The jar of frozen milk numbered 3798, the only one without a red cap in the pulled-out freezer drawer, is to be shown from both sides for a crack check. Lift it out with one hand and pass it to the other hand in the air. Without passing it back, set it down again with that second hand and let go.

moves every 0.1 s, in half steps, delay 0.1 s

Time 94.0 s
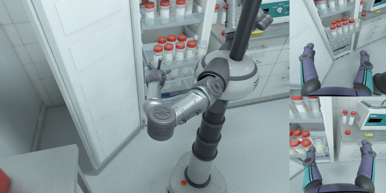C542 R643626538492537592598488514083t500450596i508549597m492549597e604575503 L515635448516532593595521476083t500550596i508451597m492451597e509618352

hold
R493508507496496500500
R481522521491490496500
R472538537484484495500
R462550547480478494500
R456558553477476495500
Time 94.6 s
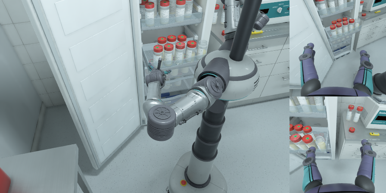C542 R639632543485545588596486523083t500450596i508549597m492549597e602577506 L515635448516532593595521476083t500550596i508451597m492451597e509618352

R452562557475474494500
R450562558475472491500
R450562558475472491500
R453562558474474493500
R453562558474474493500
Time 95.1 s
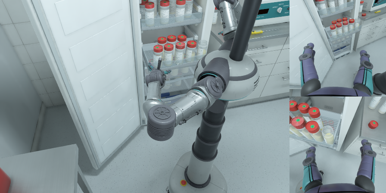C542 R625649558469565569586488549083t500450596i508549597m492549597e598585513 L515635448516532593595521476083t500550596i508451597m492451597e509618352

R450562558475474494500
R452562557475474494500
R456556553477476492500
R462548547481478493500
R468540539484482495500
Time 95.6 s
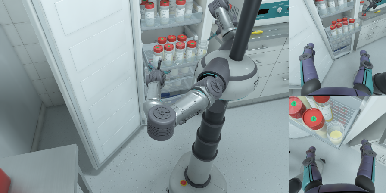C542 R612665573461581545571496570083t500450596i508549597m492549597e596597521 L515635448516532593595521476083t500550596i508451597m492451597e509618352

R475532531488486497500
R483520520492490497500
R493508507
hold
hold
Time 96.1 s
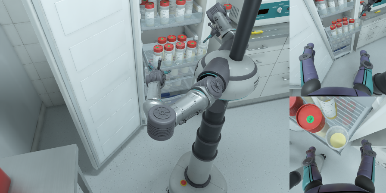C542 R607671578460585534564500576083t500450596i508549597m492549597e596607525 L515635448516532593595521476083t500550596i508451597m492451597e509618352

hold
R499502502
R494514506497502498500
R490526508493504496500
R486538510493506493500
R484546511494504494500
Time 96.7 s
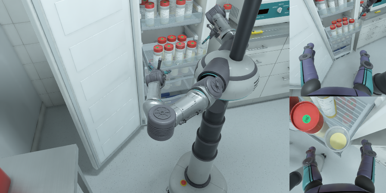C542 R606675579463587532566500575083t500450596i508549597m492549597e595609526 L515635448516532593595521476083t500550596i508451597m492451597e509618352

R485544512
R489538510
R493532507
R495524504
R499512502
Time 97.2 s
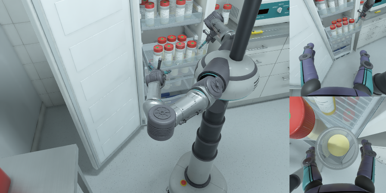C542 R603686582465588531567500574083t500450596i508549597m492549597e595618527 L515635448516532593595521476083t500550596i508451597m492451597e509618352

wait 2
Rt500502500i500498500m500498500
Rt500505500i500495500m500495500
hold
Rt500504500i500496500m500496500
Rt500504500i500496500m500496500
Ri500496500m500496500
Rt500503500i500496500m500496500
Rt500503500i500496500m500496500
Ri500496500m500496500
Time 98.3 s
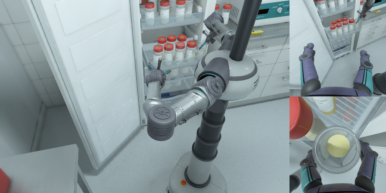C542 R603687582465588531567500574068t500459596i508539597m492539597e595619527 L515635448516532593595521476083t500550596i508451597m492451597e509618352

Rt500503500i500496500m500496500
Rt500503500i500496500m500496500
Rt500503500i500496500m500501500
Rt500501500i500500499m500500499
Rt500509500i500492500m500491500
Rt500520499i500483500m500483500
Rt500527497i500477499m500478499
R500496500
R497484501t500528495i500477497m500477498
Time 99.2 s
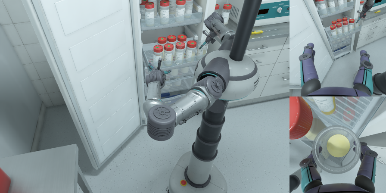C542 R603687582465588531567500574060t500464596i508535597m492535597e595619527 L515635448516532593595522476083t500550596i508451597m492451597e509618352

R497466501m500478498
R498442499
R499420497
R500402493500498500500
R501396487500494500500
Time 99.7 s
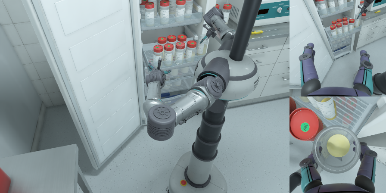C542 R602673582465588531567500574059t500464596i508534597m492535597e593612526 L515635448516532593595522476083t500550596i508451597m492451597e509618352

R504400472500482500500
R504412457500472500500
R500430441500466500500
R494450427500462500500
R484468418500462500500
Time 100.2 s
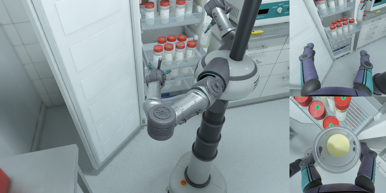C542 R603651571459588523549500587059t500464596i508534597m492535597e590596519 L515635448516532593595522476083t500550596i508451597m492451597e509618352

R474480412500462500500 L500500500
R462490407498464499500 L501508506501498498500
R452496408498466499500 L503516514500498496500
R449500417500470500500e463472450 L504520517502498494500
R449502427500474500500 L505522518502498494500e483498522
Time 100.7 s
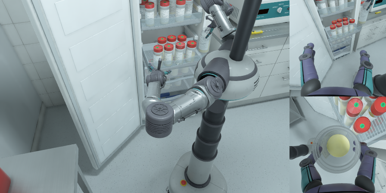C542 R594648547454588508518500598059t500464596i508534597m492535597e581586508 L515638450516532593595520477083t500550596i508451597m492451597e508616354

R447504430499478502500 L508526522500496493500e479524522
R438506429499478502500 L507532526501494491500
R430506428500476500500 L505536529504494491500
R423506427500476500500 L506538532502494489500
R420506429500478500500e470490424 L508538531502494489500
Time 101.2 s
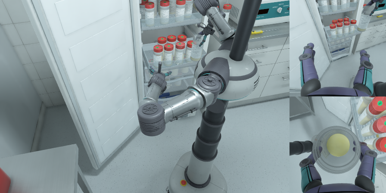C542 R577650527453588498496500600059t500464596i508534597m492535597e570582493 L517646457515529595597513481083t500550596i508451597m492451597e502623361

R417504433500480500500e492478424 L509536530502494489500
R415504436500482500500e507474431 L506534528504494491500
R412504436500482500500e513478439 L505532525503494492500
R410502440499484502500e514482452 L506528523501496491500
R408502443499484502500e514486464 L507524519500496493500
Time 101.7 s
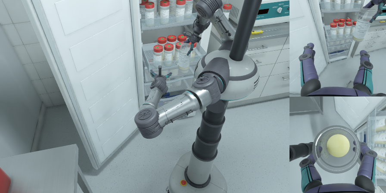C542 R555652509455589490478500598059t500464596i508534597m492535597e568577474 L518655464512526596599504486083t500550596i508451597m492451597e500638369

R407502445500484500500e512490477 L504520517502496494500
R410500447500486500500e509494489 L503518514
R417498451499488502500e507496500 L503512509501498498500
R427498458499490502500e502500508 L502506504
R439496465500490500500e498502511
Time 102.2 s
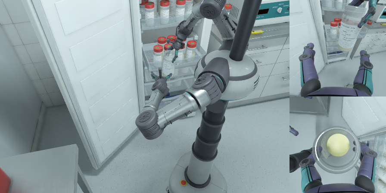C542 R531653494456588484466500594059t500464596i508534597m492535597e570575468 L519660468511524596599500489083t500550596i508451597m492451597e501645373

R451496473500492500500e495504511 L502500501
R467498481e495504508
R485498490e498502503
hold
hold
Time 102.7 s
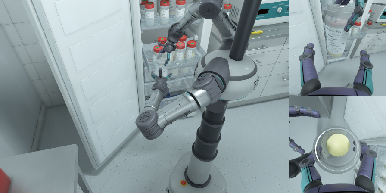C542 R522653489457588482462500592059t500464596i508534597m492535597e569576470 L519660468511524596599500489083t500550596i508451597m492451597e501645373

R502496501
hold
L501500506
L503504521501500498500
L506510539
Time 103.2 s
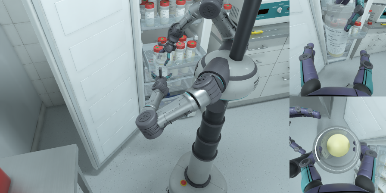C542 R522653489457588482462500592059t500464596i508534597m492535597e569576470 L519660469511524596599500489083t500550596i508451597m492451597e501645374

L507514552499500497500
L508514558
L509512553
L507510545
L505508537
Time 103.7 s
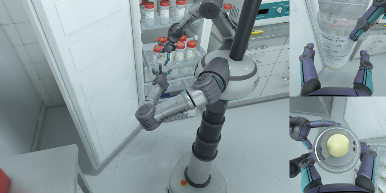C542 R522653489457588482462501592059t500464596i508534597m492535597e569576470 L521664483511524596599499489083t500550596i508451597m492451597e500650387

L505506525
L502504511
hold
hold
Lt500499500i500501500m500501500
Lt500495500i500505500m500505500
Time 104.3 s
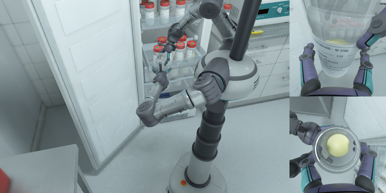C542 R522653489457588482462501592059t500464596i508534597m492535597e569576470 L521665488511524596599499489083t500549596i508451597m492451597e501652393

hold
Lt500495500i500505500m500505500
Lt500496500i500504500m500504500
Lt500496500i500505500m500505500
Li500504500m500504500
Lt500497500i500504500m500504500
Li500504500m500504500
Lt500497500i500504500m500504500
Lt500497500i500505500m500505500
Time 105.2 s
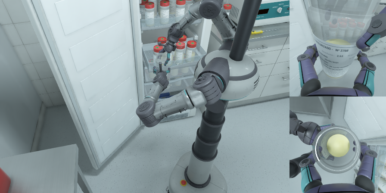C542 R522653489457588482462501592059t500464596i508534597m492535597e569576470 L521665487511524596599499489067t500540596i508462597m492462597e501652393

Lt500497500i500499500m500505500
Lt500499500i500502500m500502500
Lt500488501i500511501m500510501
Lt500477499i500519500m500518500
Lt500472497i500522499m500522499
Lm500522498
Lt500473495i500523497m500523497
hold
Li500523498
hold
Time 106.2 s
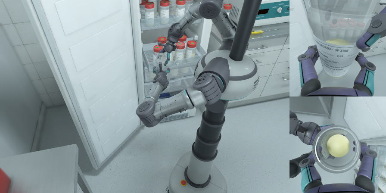C542 R522653489457588482462501592059t500464596i508534597m492535597e569576470 L521665488511524596599499489060t500536596i508464597m492465597e501652393

R500500500t500525497i500480498m500482498
Rt500510500i500492500m500492500
Rt500499500i500501500m500501500
hold
Ri500501500m500501500
Rt500500501i500501500
Rt500498500i500502500m500502500
Rt500494499i500506500m500506500
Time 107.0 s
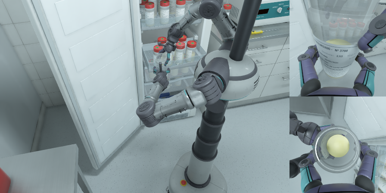C542 R522653489457588482462501592064t500461596i508537597m492537597e569576470 L521665487511524596599499489060t500536596i508464597m492465597e501652393

Rt500492499i500509500m500509500
Rt500491500i500511500m500511500
Rt500493500
hold
hold
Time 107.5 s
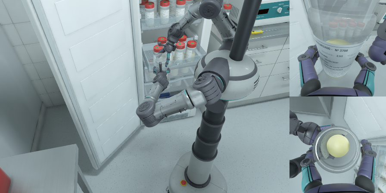C542 R522653489457588482462501592083t500450596i508549597m492550597e569576470 L521665487511524596599499489060t500536596i508464597m492465597e501652393

hold
R503498499
R506484502e513492501
R513464506e528482501
R523446512e538476493 L492492490500496500500
R533436519 L481486478500490500500
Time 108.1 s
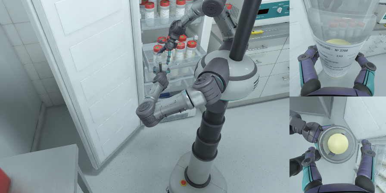C542 R523648490457588482462500592083t500449596i508549597m492550597e572574470 L521665487511524596599499489060t500536596i508464597m492465597e501652393

R539440525 L466482464500484500500
R543452530 L453476451500478500500
R542468532 L444474440500474500500
R537482528 L436476433500470500500
R522492517 L431478427500468500500
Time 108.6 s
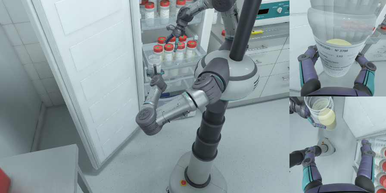C542 R534635498457588482462501592083t500449596i508549597m492550597e582569469 L509660475493524597600499508060t500536596i508464597m492465597e501650381

L429480426500468500500
R502498501 L429484426500466500500e522480433
L430488428500466500500
L430490428499468502500
L428490427501468503500
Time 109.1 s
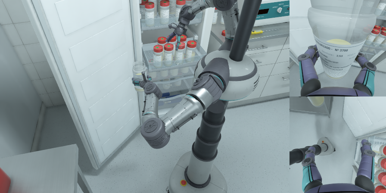C542 R535635499457588482462501592083t500449596i508549597m492550597e583568469 L490656455464524590593499538060t500536596i508464597m492465597e505643362

L428492427500466500500
L428494427500466500500
L428494427500468500500
L431494427500468500500
L431494430500468500500
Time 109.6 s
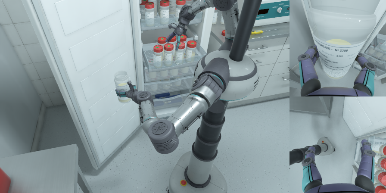C542 R535635499457588482462501592083t500449596i508549597m492550597e583568469 L470654434439524575577499563060t500536596i508464597m492465597e511633351

L433494433500468500500
L441494440500472500500
L450494449500476500500
L460494458500482500500
L468494468500486500500
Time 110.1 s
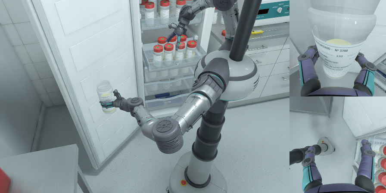C542 R535635499457588482462500592083t500449596i508549597m492550597e583568469 L454653418422525557559499581060t500536596i508464597m492465597e514627347

L481496481499490502500
hold
hold
hold
hold
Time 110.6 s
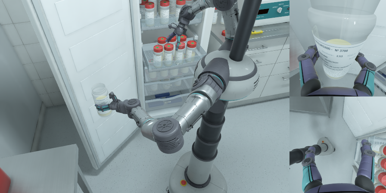C542 R535635499457588482462500592083t500449596i508549597m492550597e583568469 L451653414418524552554500584060t500536596i508464597m492465597e514626347

hold
L503496499
hold
hold
hold
L485496486500496500500
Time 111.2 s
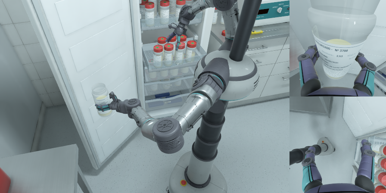C542 R535635499457588482462500592083t500449596i508549597m492550597e583568469 L451653414418524553554500584060t500536596i508464597m492465597e514626347

L470494469500490500500
L452494453500484500500
L442492442500478500500
L433490433502470501500
L430490431502466501500
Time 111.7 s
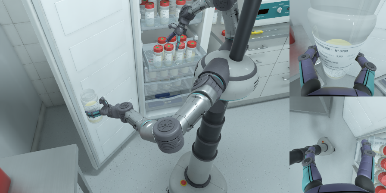C542 R535635499457588482462500592083t500449596i508549597m492550597e583568469 L440651403412524541542500591060t500536596i508464597m492465597e515626346

L430490431500464500500
L430490431500462500500
L430490431500462500500
L431490434500464500500
L432490435500466500500
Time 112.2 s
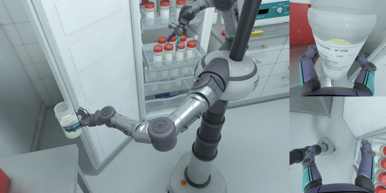C542 R535635499457588482462500592083t500449596i508549597m492550597e583568469 L421650383403524509509499600060t500536596i508464597m492465597e510630351

L434490436500468500500
L441490443500474500500
L450492451500480500500
L461494461500486500500
L472494470500490500500
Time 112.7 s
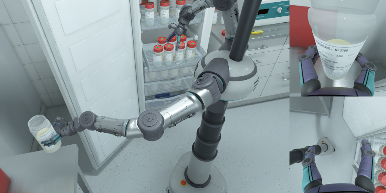C542 R535635499457588482462500592083t500449596i508549597m492550597e583568469 L405648367404525486485499599060t500536596i508464597m492465597e502634363

L485494483499494502500
hold
hold
hold
hold
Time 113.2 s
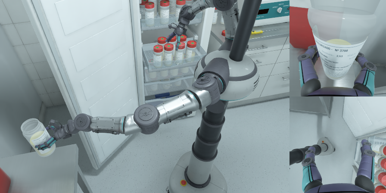C542 R535635499457588482462500592083t500449596i508549597m492550597e583568469 L402647364405524482482499598060t500536596i508464597m492465597e499633370

R502508501e495508497 L500506500
R503520499e495520497 L500518500e499520502
R501532498e498534499 L502530501e501534498
R500542500e499542502 L502542501e501542498
R502554501e497546505 L503550499e499546502
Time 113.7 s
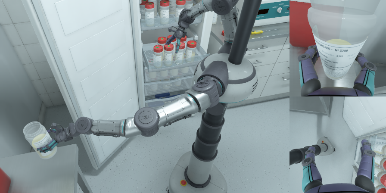C542 R535640499457588482462501592083t500449596i508549597m492550597e583572469 L402653364405524482482499598060t500536596i508464597m492465597e499637370

R502552501e497544505 L502550501e499546502
R502544501e499542502 L500542500e500544500
R503540499e500542500 L501538498e500542500
R503540499e500542500 L503536499e501540498
R500540500e500542500 L502538501e501540498
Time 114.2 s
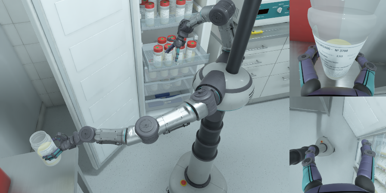C542 R535653499457588482462501592083t500449596i508549597m492550597e582584470 L402666364405524482482499598060t500536596i508464597m492465597e499649371

R500540500e500542500 L502540501e500542500
R502540501e500542500 L502538501e500540500
R502540501e500542500 L502538501e500540500
R502540501e500542500 L501536498e500540500
R501534498e502540497 L501532498e501538498
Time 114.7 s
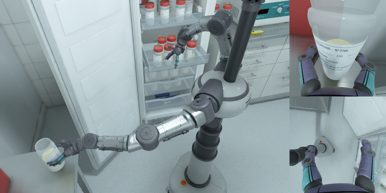C542 R535664499457588482462500592083t500449596i508549597m492550597e582595470 L402677364405524482482499598060t500536596i508464597m492465597e499661370

R501524498e504536493 L502522501e500532496
Re502522497 L502510501e499518497
R502502501
hold
hold
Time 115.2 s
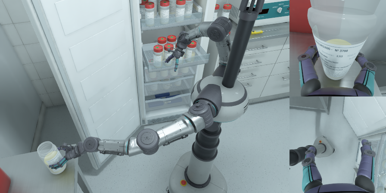C542 R535668499457588482462500592083t500449596i508549597m492550597e583602469 L402681364405524482482499598060t500536596i508464597m492465597e499667370

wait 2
L502500501
L502502501
L500504500
L501504498
L503504499
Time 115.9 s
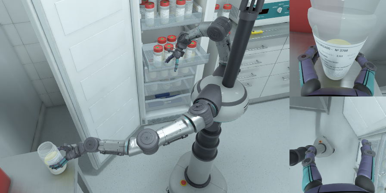C542 R535669499457588482462501592083t500449596i508549597m492550597e583602469 L402682364405524483482499598060t500536596i508464597m492465597e499667370

L503504499
L500506500
L500506500
L502504501
L502504501
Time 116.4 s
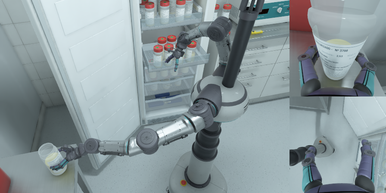C542 R535669499457588482462501592083t500449596i508549597m492550597e583602469 L402684364405524482482499598060t500536596i508464597m492465597e498668371

L500506500
L500498500
L501496498t500472497i500521498
hold
hold
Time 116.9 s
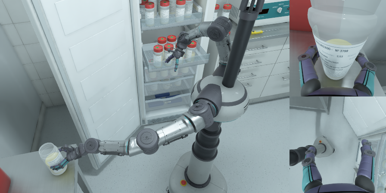C542 R535669499457588482462501592083t500449596i508549597m492550597e583602469 L402684364405524482482499598060t500536596i508465597m492465597e499668371

hold
hold
L500500500t500484500i500512500m500513500
Lt500499500i500501500m500501500
Lt500501500i500499500m500499500
hold
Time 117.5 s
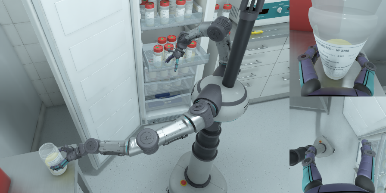C542 R535669499457588482462500592083t500449596i508549597m492550597e583602469 L402684364405524482482499598063t500538596i508464597m492464597e498668371

Li500499500m500499500
Lt500500501i500499500m500499500
Lt500503500i500496500m500496500
Lt500508499i500492500m500493500
Lt500510499i500489500m500490500
Lt500509500m500491500
Lt500505500
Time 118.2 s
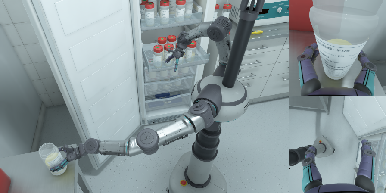C542 R535669499457588482462500592083t500449596i508549597m492550597e583602469 L402684364405524482482499598079t500546596i508455597m492456597e498668371

Lt500501500
L506496502
L521490504
L537482505
L555476507
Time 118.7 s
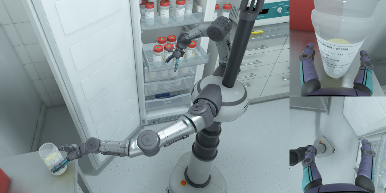C542 R535669499457588482462501592083t500449596i508549597m492550597e583602469 L404683365405524482482499598083t500550596i508451597m492451597e500668367

L565472511
L572468513
L572468513
L566472512
L555478511
